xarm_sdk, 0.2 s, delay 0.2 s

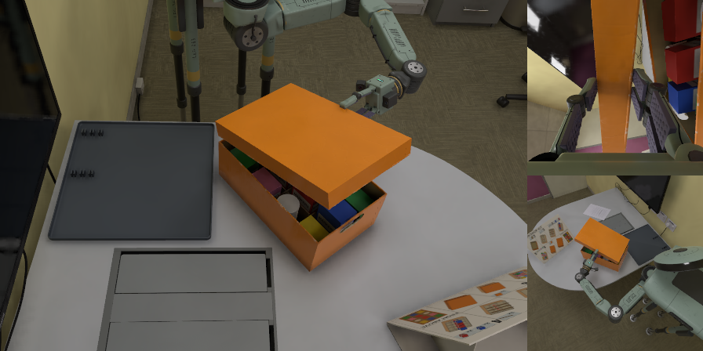R 681 100 253, 29 -96 0, 28 8 -96, 46. Base. Camera 1389 -469 1098, -55 28 -79, 37 93 6
arm.set_servo_cartesian([680.8, 100.1, 253.1, -89.9, 17.0, -163.0])
arm.set_gripper_position(325)
base.move(0.0, 0.0, 0.0)

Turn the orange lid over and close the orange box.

arm.set_servo_cartesian([680.9, 99.8, 191.6, -89.5, 1.8, -163.0])
arm.set_gripper_position(260)
base.move(0.0, 0.1, 0.0)
